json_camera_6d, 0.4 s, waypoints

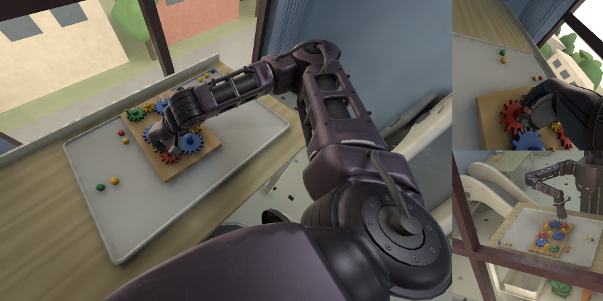R -171 -5 494, 0 52 86, -96 -24 14, 14, tips 13 25 105, 20 51 105, 6 52 105, -8 35 48, -18 35 44. Base. Camera 493, 0 -52 -86
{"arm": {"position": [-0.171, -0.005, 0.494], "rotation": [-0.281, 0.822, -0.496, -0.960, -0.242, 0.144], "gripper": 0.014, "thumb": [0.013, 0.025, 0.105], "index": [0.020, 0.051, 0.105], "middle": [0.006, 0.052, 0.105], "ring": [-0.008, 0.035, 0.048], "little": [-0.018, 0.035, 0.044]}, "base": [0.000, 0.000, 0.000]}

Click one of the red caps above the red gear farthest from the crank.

{"arm": {"position": [-0.169, -0.007, 0.489], "rotation": [-0.281, 0.822, -0.496, -0.960, -0.241, 0.145], "gripper": 0.024, "thumb": [0.013, 0.019, 0.105], "index": [0.020, 0.058, 0.105], "middle": [0.006, 0.059, 0.105], "ring": [-0.008, 0.035, 0.049], "little": [-0.018, 0.035, 0.045]}, "base": [0.000, 0.000, 0.000]}
